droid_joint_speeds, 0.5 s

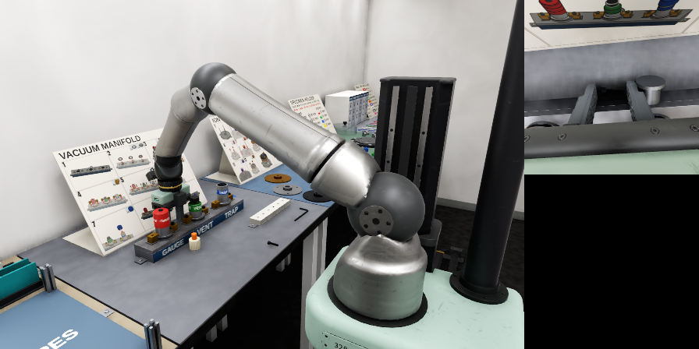R joints 89 58 -21 75 23 52 -25, -89 -621 18, 0 0 -100, -100 0 0, 38. Torso joints 513. Base. Camera 582 109 494, -81 -50 -31, -53 85 -1

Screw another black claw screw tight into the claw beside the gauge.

[0.00, 0.01, 0.00, 0.00, 0.01, -0.01, 0.01, 1.00, 0.000, 0.000, 0.000, 0.000]
